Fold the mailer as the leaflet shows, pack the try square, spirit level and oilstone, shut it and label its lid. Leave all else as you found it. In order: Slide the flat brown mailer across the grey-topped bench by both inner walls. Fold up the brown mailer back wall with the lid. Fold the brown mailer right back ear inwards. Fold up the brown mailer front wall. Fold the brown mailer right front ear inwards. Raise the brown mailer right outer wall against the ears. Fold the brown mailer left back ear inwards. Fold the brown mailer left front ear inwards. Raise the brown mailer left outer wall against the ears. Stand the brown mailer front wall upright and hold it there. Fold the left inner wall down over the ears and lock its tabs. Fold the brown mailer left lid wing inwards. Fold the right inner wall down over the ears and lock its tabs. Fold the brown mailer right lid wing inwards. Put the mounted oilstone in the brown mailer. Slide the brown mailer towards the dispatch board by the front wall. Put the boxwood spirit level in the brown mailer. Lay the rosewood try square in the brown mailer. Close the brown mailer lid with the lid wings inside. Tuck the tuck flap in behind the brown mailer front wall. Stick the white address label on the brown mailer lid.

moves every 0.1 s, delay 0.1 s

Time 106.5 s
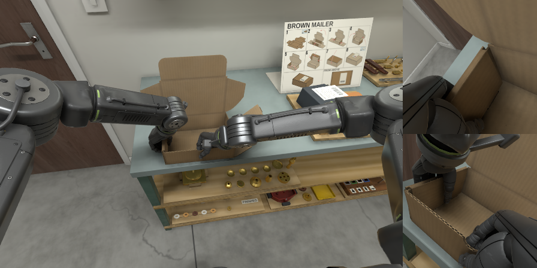C548 R499626338468592479466510594000t513534604i517545605m503544605r490542601l477542592e590556309 L469633353522597503595479476007t517467603i516446605m503450605r490453602l477450592e432548303 E492549

Lt500502500i500499499m500498499r500497500l500497500
Lt500503500i500497500m500497500r500496500l500496500
Lt497510501i501492501m500492501r500492500l500492500
Lt496513501i501490502m500490501r500492500l500492500
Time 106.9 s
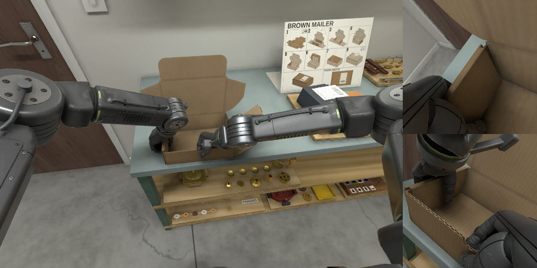C549 R499626337468592479466510594000t513534604i517545605m504544605r490542601l477542592e590556309 L469633353522597503595479476013t517472603i516445603m503448604r490448602l477445592e432548303 E492549

Lt494513501i502488502m500489502r500492500l500493500
Lt495509500i502486502m500489502r500492500
Li502485502m500490503r500493501
Lt498503500i502482502m500488503r500492501l500498500
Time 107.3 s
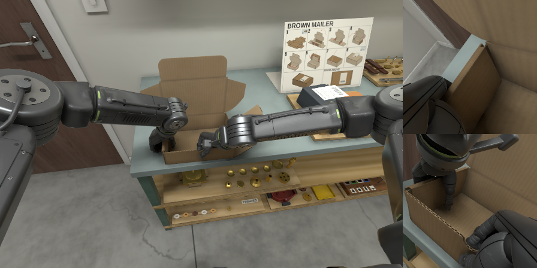C548 R499626338468592479466510594000t513534604i517545605m504544605r490542601l477542592e590556309 L469633352523597503595478476029t511485604i517443603m504443603r490442601l477439592e431548303 E492549

L498503500500502501500t501501501i502478502m500485503r499490501l500496500
Rt500529483i498477486 L498497500500505503500t502499500i502477501m500485503r499490501l500497500
L498491500500508506500t502502500i502472499m500481502r499487500l500494500
L498486500501510507500t501500500i501479498m500487501r500498500l500498500
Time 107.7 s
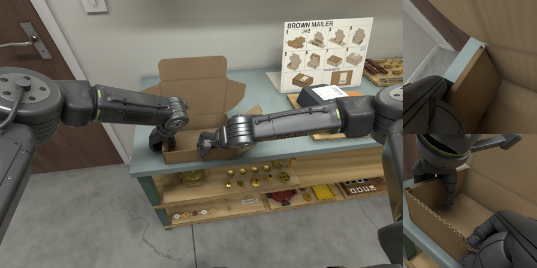C549 R499626337468592478466510594000t513534604i518544605m504543604r490541601l477542592e590556309 L469632352520598502594481472047t512486604i519422605m504430606r489431602l476434592e432547303 E492549

Ri498479488m500496498 L499481499501513507500t500504500i499494499m500491500r500499500l500495500
L500477499502516506500t500505500i498506501m500501500l500495500
L500477499502519505500i499510502m500504500e498479497
L500476500502521505500t500504500i499509501r500498500l501497500
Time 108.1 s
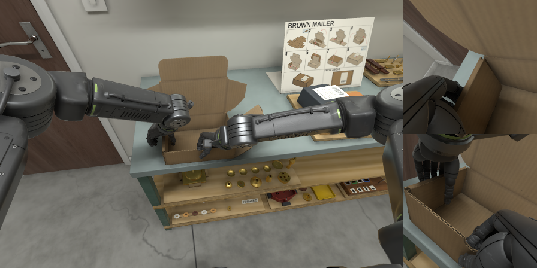C549 R500626337468592478466510594000t513534604i517544605m503543604r490541601l477542592e590556309 L469624352512599501587490452055t512491604i518422605m504425606r489430602l476428592e432541302 E492549

L500476499502522505500i500507500m500504499
L500476499501522504500t500502500i500504500m500502500r500498500l500499500
L499478500501522504500m500501500l500499500
L498479502501522504500
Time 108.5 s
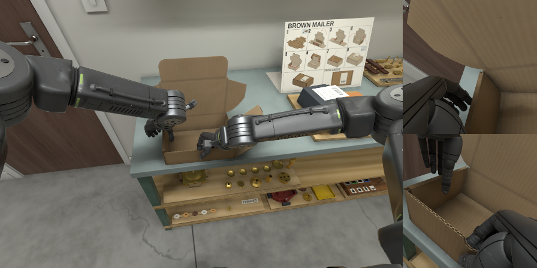C549 R500627337468592478466510594000t513534604i517544605m503543604r490541601l477542592e590556309 L469617352507600500575495434053t512493604i518427605m504428605r489428602l477426592e429534300 E492549

L497482503501522505500
L495485505501521505500
L495492505500518504500e493492495
L495501504500513503500
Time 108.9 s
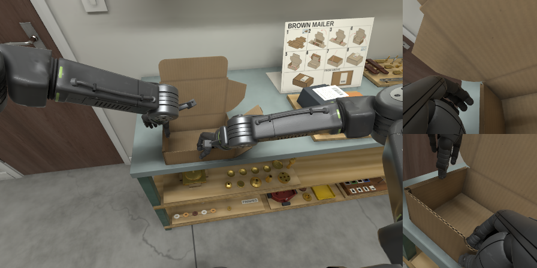C549 R500627337468592478466510594000t513534604i517544605m503543604r490541601l477542592e590556309 L467612354502600500556499417053t512493604i518427605m504428605r489428602l477425592e425529297 E492549

L497508502
L498512501500503501500
L499513500
L500512500
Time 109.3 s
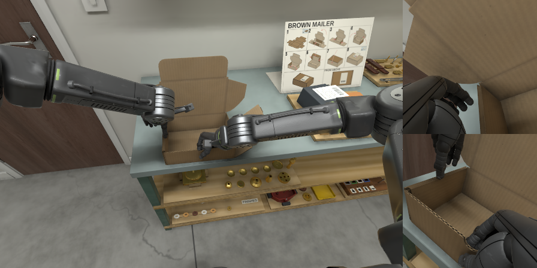C549 R500626337468592478466510594000t513534604i517544605m503543604r490541601l477542592e590556309 L467615355500600500550500414054t512494604i518427605m504428605r489428602l477425592e425530298 E492549

L500511499
hold
hold
L498509498t502500501
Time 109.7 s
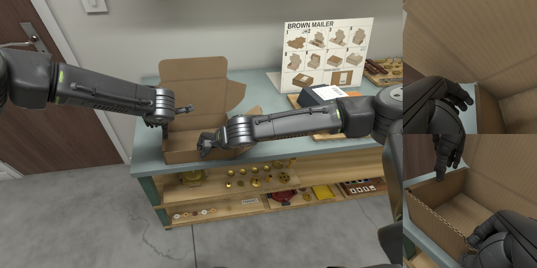C549 R499627337468592479466510594000t513534604i517544605m503543604r490541601l477542592e590556309 L467615355500600499550499414054t511494604i518427605m504428605r489428602l477425592e425531298 E492549

Lt503500501
hold
Lt503500501
Lt503500501
hold
Lt504500501
R499503498t499521490i499484492m500497499r500500501 L498507498
R499500498t499507498i500495498m500499500r500500501 L497496497
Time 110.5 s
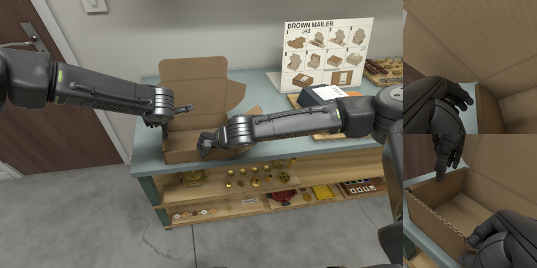C549 R499626337468592479466510594000t513534604i517544605m503543604r490542601l477542592e590556309 L467615355501600498550498414053t512493605i518427605m504428605r489428602l477425592e425531298 E492549

R499497498t500499500i500501500m500501500r500501500l500501500 L495486495502500499500t504502501i500499500m500499500r500498500l500499500
Rt500499500i500501500m500502500r500502499l500502500 L491480494504502494500t502503500
R500494497t500499499i500502500m500502500l500503500 L486479492505504487500t499503500i500498500m500497500r500497500l500498499e456499481
R501482497t500499500i500502500m500503500r500503500l500503500 L482484491506506482500t497502499i500498500
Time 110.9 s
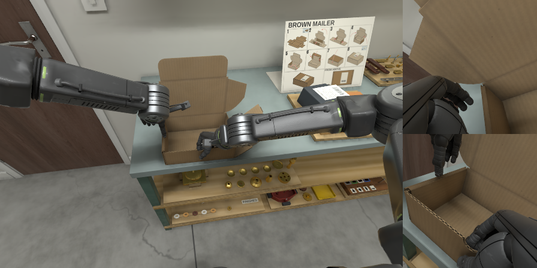C549 R499625336468592478466511593002t513531604i517547605m503545604r490543601l477544592e590555308 L464610353506600501549498413057t515496605i518426605m504426605r489426602l477425592e418528294 E492549

R502470498t500494500i500506500m500507500r500508500l499507500 L479489492506507479500t497503499i500497500m500497500r501497500l500496499
R504461501501499499500t500489501i500512500m500512501r500512501l499513500 L478491493506507478500
R506461503502496498500t500496500i500503500m500504500r500506501l500507500 L479492493506507478500t499503500i500497500m500497500r500497500l499495498
R508471505505491496500t500494500i500505500m500506500r500508501l500508500e503476496 L480493493506507478500t500502500
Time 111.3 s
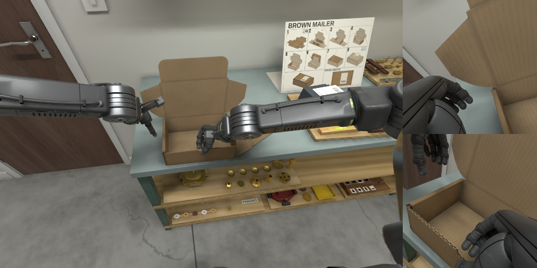C549 R501614337469593479465510593019t513523604i517556605m503555605r490553602l477554592e593549307 L459607351531595506540493409063t512499604i518423605m504423605r490423602l477423591e399533284 E492549

R508483507508486494500t500498500m500503500r500504500l500505500 L481493494506507478500t500502500i500497500m500497500r500497500l499496499
R509493509510483493500t500492500i500508500m500509500r500509500l500510500 L481494496506507478500t500502500
R510497511510481492500t500497500i500503500m500503500r500503500l500504500 L483495498506507477500t500503500i500497500m500497500r500497500l500496498
R511500512510481492500t500493500i500506500m500506500r500507500l500507500 L485496499506507477500
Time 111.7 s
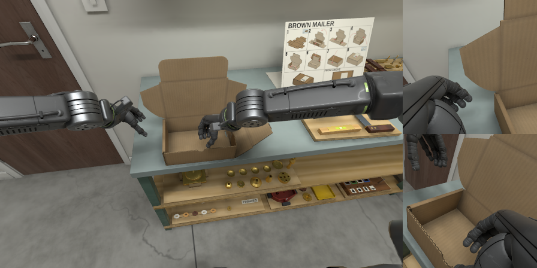C549 R504610340480597484449504586030t513518604i517560605m503561605r490561602l477562592e594543306 L453604350555583509530490405069t512502604i518420605m504420605r490420602l477420590e387539272 E492549

R511500511510481492500t500497500i500502500m500502500r500503500l500502500 L487497501506506478500e484518481
R511500510510483493500t500492500i500507500m500507500r500508500l500506500 L489497503505506480500e490513488
R510500509509484494500t500493500i500507500m500507500r500507500l500507500 L491497504505505481500l500501501e493515492
R509501509509485494500t500496500i500504500m500504500r500504500l500504500 L492497508505505482500e493531492
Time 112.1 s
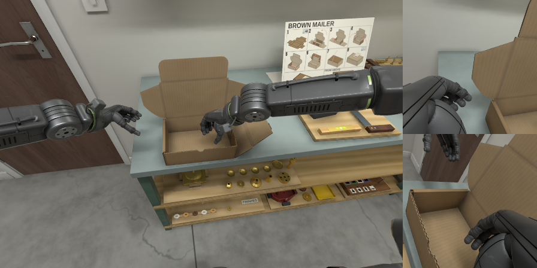C549 R509611345492599493431500572045t513510604i517568605m503568605r490569602l477570592e594541305 L450603351576564508519490402072t512503604i518419605m504419605r489418602l477418589e382545266 E492549

R509502509509484493500t500496500i500505500m500504500r500504500l501503500 L493498511506505481500l499500500e493556489
R509505509510483493500t500496500m500504500r500503500l500504500 L494499513506506479500l500499500e497571489
R510511511509484493500r500503500l500502500 L495499514507507478500e504572491
R508523511507488495500i500502500l500502500 L496499515507507477500
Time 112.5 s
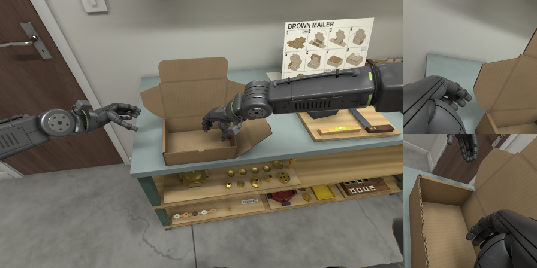C549 R512612348499600502419498559052t513507604i518571605m503572605r490572602l477574592e594540305 L448602355588547506511492401072t512503604i518419605m504419605r489418602l477419589e381564263 E492549

R505539510i500501500r500501500 L500499515507507477500
R502547508 L506500515506507478500e527558509
R501544506 L515500515506506481500e531550513
R500534504 L524501514504504486500e531540515
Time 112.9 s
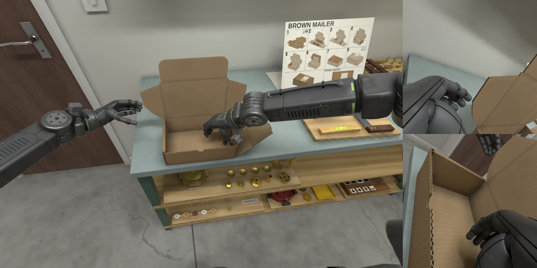C549 R513628352502600505416499554054t513506604i518572605m503572605r490573602l477575592e591547308 L450601361598522501501499400072t512503604i518419605m504419605r489418602l477418589e388583265 E492549

R501524501 L531500511e526526515
R501519500 L528499506e518516511
R501516499 L518498502e510508507
R500513499 L508499500e505503503
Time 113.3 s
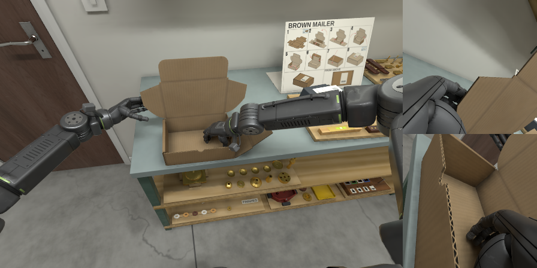C549 R512633353501600505416498554054t512505604i518572605m503572605r490573602l477575592e589551309 L458601364598518500500500400072t512503604i518419605m504419605r489418602l477418589e395590269 E492549

hold
R501511499
Rt502502501
Ri501501500
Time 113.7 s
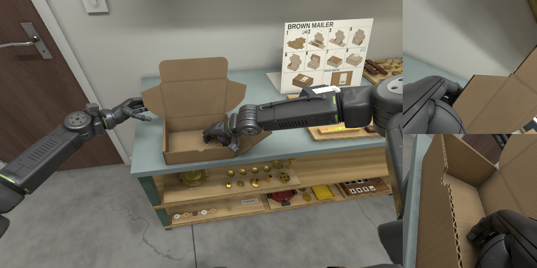C548 R512633354502600505416499555055t511505604i517572605m503572605r490573602l477575592e589552311 L458601365598518500500500400072t512503604i518419605m504419605r489418602l477418589e395590270 E492549

Rt503503501
Ri502501500
hold
Rt504504501i502502501 L501500501
L501501502
hold
Rt504504501
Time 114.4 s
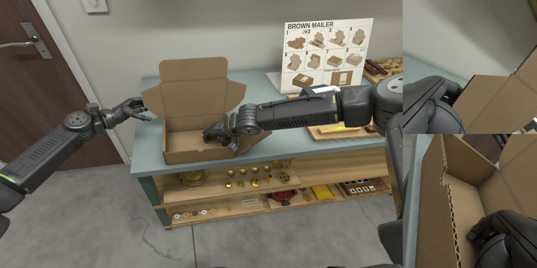C548 R512633354502600505416499555055t512505604i517572606m503572605r490573602l477575592e588552311 L458601365598518500500500400072t512503604i518419605m504419605r489418602l477418589e396590270 E492549

Rt504504501i502502500
hold
hold
Rt502505500i500499500m500499500 L501500490500499500500
Rt502509500i500496500m500498500 L502500479500498500500
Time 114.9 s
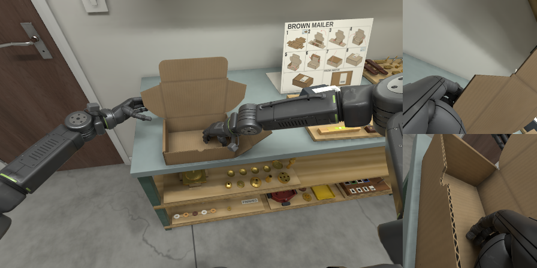C548 R512633354502600505416499555055t512505605i518572605m503572605r490573602l477575592e588551311 L458601364598518501501500400072t512503604i518419605m504419605r489418602l477418589e395590270 E492549

Rt502514499i500493500m500496500 L503502470
Rt502513500i500494500m500498500 L504503468
Rt502510500i500495500 L507506469
Rt502508500i500497500m500501500 L511508471
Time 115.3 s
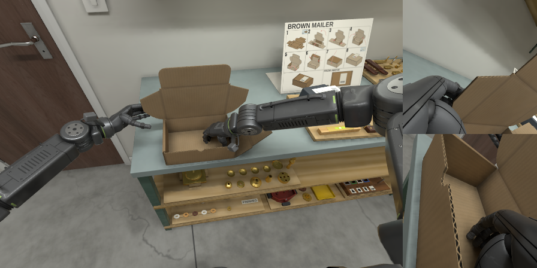C548 R512633353502600505416499554053t511505604i517572605m503569605r490573602l477575592e589552311 L460603353598518503503500400073t512503604i518418605m504416605r489416602l477418589e390591261 E492549

Rt502506500m500502500 L518506477500503500500
Rt502506500i500498500 L524501484500507500500i499502500m499504500r500503500
Rt502505500i500499500 L528494496500511500500m499505500e508498517
L529489507499514500500i500504501m500506500r500501500
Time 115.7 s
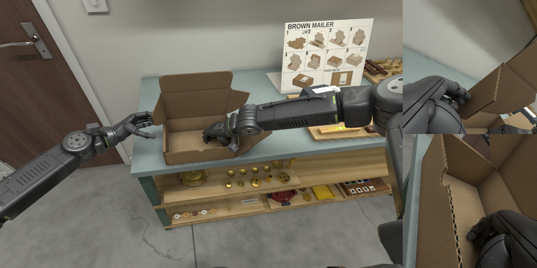C548 R512633354502600505416499554055t510504604i517571605m503571605r490573602l477575592e589552311 L466603348598517498497500400074t512503604i517416604m503417605r489419602l477418589e390591260 E492549

Rt502504501i501500501 L527488518499515500500
L525490524500515500500i501505501m501500500r500499500
L520495527500513500500m500499500
Rm500501500 L515498524500510500500
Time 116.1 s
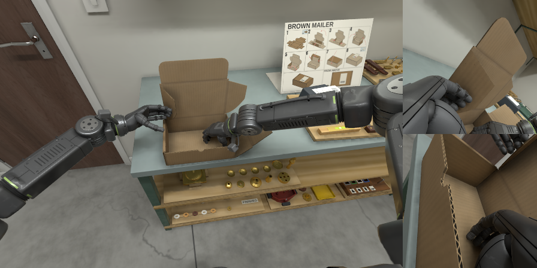C548 R512633354502600505416499554055t511504604i517571605m503571605r490573602l477575592e589552311 L474600354597517481481500402069t512503604i517421606m503421605r489418602l477418589e397591272 E492549

L504501505500502500500i500498500m500498500
Rt502503500 L492502485500494501500m500497500
L477504474500487501500i500498500
L467504476500484500500m500497500
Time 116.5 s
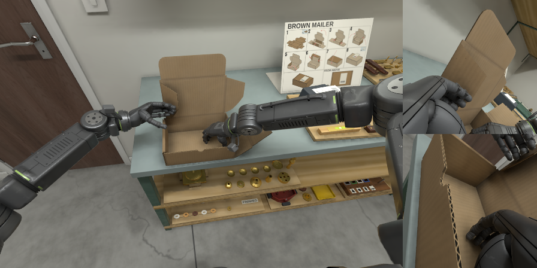C548 R512633354501600505416498554055t511505604i518572605m503572605r490573602l477575592e589552311 L472600353597518484484500401071t512503604i518420606m503419605r489418602l477418589e395591269 E492549

L464504488500485500500m500499500e474495466
L467503499500487500500e483495478
L478501505500492500500m500501500e491496489
L489501504
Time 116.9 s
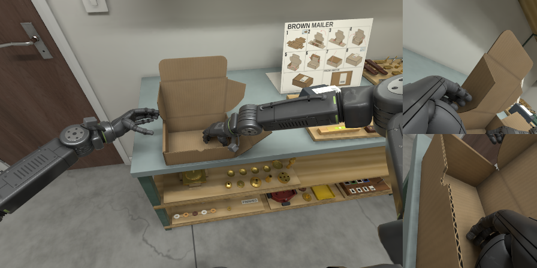C548 R512633354501600505416498554055t511505604i518572605m503572605r490573602l477575592e589552311 L461601351598518500500500400072t512503604i518419606m503418605r489418602l477418589e388590260 E492549

hold
hold
hold
R502498500 L501499494503503507500t500497500i500501500m500503500r500503500
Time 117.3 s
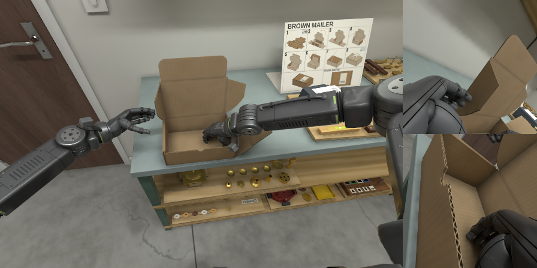C548 R512633354501600505416498554055t511505604i518572605m503572605r490573602l477575592e589552311 L460601351598518500500500400071t512503604i518419606m503419605r489418602l477418589e388589260 E492549

R502485499e502485498 L501498487505506513500t500495501m500501500r500505500l500504502
R502467499e504475496 L501496481507508518500t501483501i500508501m500505500r500505500
R503451496e510472492 L501495477508509520500t500496500i500503500r500504500l500501501
R513445494499501503500t500500501i500501499e524480483 L502494477509509521500i500502499m500505500r500504500l500504501
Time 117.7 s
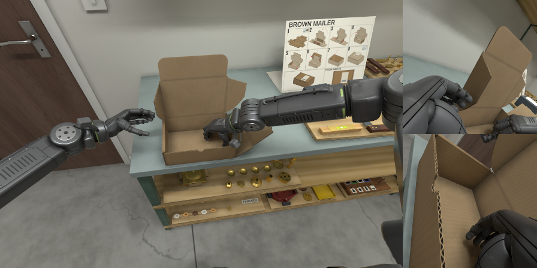C549 R513624352502600505416499555052t512507604i518571606m503572605r490573602l477575592e591545307 L460601345594534495492506400056t513492605i518424606m503423605r490423602l477421590e384582257 E492549

R526448494497502507500t500498500i500502499m500502500r500501500l500501500e536490474 L503496479509509521500t500502499i500500499m500505500r500504500l500504501
R542456496494503512500t500495500i500505500m500504500r500504500l500503499e546499464 L507498485508509521500i500503499m500503500
R553462498493504515500t500497500i500503500m500502500r500502500l500502499 L510500489508510520500t500495500i500503500
R559467498492504516500t500494500i500505500m500505500r500506500l500505498 L513500492508510521500t500485499i500509500m500505500
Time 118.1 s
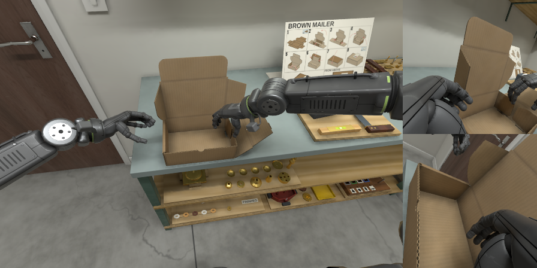C549 R524609351491600500418492557059t512504604i518575605m503575605r490575602l477577591e605543297 L462601339582557490480512403054t513493605i518426605m503427605r490427602l478428593e381575258 E492549

R561471497492505517500t500498500i500502500m500502500r500502500l500502499 L514501495509509520500t500501500i500501500m500501500l499498499
R562479494491505518500t500493500i500507500m500507500r500507500l499506498 L516501497509509521500t500504500
R561489492491506519500t500498500i500502500m500502500r500502500l500502499 L517502499508509520500i500497500m500498500
R561500490491506520500t500494500i500506500m500507500r500507500l500505498 L519502499508509521500t500503500l500498499
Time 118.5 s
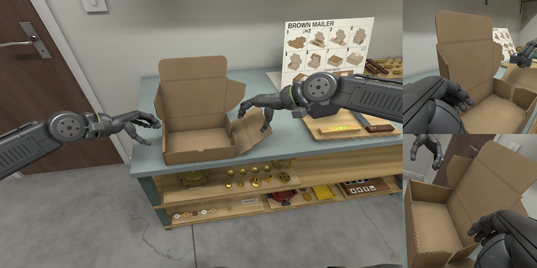C549 R544601350470595492425482563070t512498605i518581605m503580605r490581602l477582589e618550281 L466602338564576489466515407052t513492605i518428605m503428605r490427602l477429593e382570264 E492549

R559508489490506520500t501498500i500502500m501503500r500503500l500502499 L519503499508509521500
R558513488490506520500t501493499i500507499m501508500r500507500l499505497 L519503499508509521500
R555514488491506519500t500497500i499502500m500503500r500502500l500502499 L518502499508509519500l499498499e515490524
R545513489493505516500t500493498i500507498m500507499r500507499l500506497 L514502500507507516500e513491520
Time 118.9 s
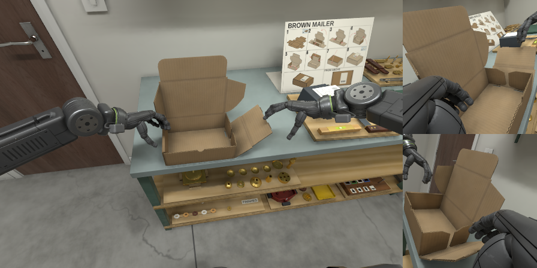C549 R565604346446583484436472572081t513492604i518587605m503587605r489587603l477586587e624555270 L472604338540591491451513414053t513493605i518428605m503428605r490427602l478430593e386567272 E492549

R532511492494504512500t500493497i500506497m500507498r500507497l500506496 L511502499506506512500e510492515
R522509494495503509500l500503498 L508502499504504510500
R518508495496502508500 L507501499503504508500
R518511494496502508500 L507501499504504509500
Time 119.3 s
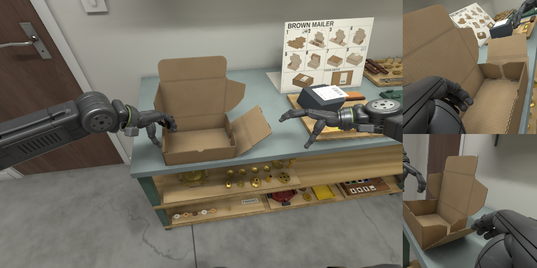C549 R572607344437575482442470575081t513486601i518593602m504594603r489594600l477589585e624557267 L475605339530595493446511417053t513493605i518428605m503428605r490427602l478431593e389565276 E492549

R516525494497502506500 L510502499505506512500
R513540494l500502499 L513504499507507516500
R507545496499501502500 L515505500508508519500
R502539497l499502498 L515508502508508519500
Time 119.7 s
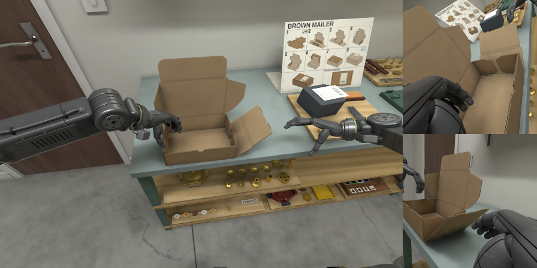C549 R577618343432571481445469577081t513485601i518593602m504594603r489594600l477590584e623565268 L478606339513599499438507422053t513493605i518428605m503428605r490427602l478431593e394563282 E492549

R499525498l499502498 L516517508506507516500
Rl499501499 L516528515505505511500
L513542521503503506500
L508550523
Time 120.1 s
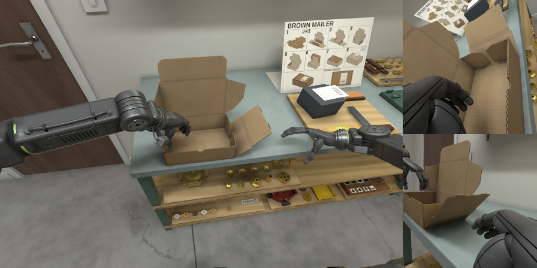C549 R577624342432571481445468577081t513485601i518593602m504594603r489594600l476592583e622569268 L483615344498600504432502427053t513493605i518428605m503428605r490427602l478431593e402565289 E492549

L503550518e518523507
L500543511
L499532505
L499524501
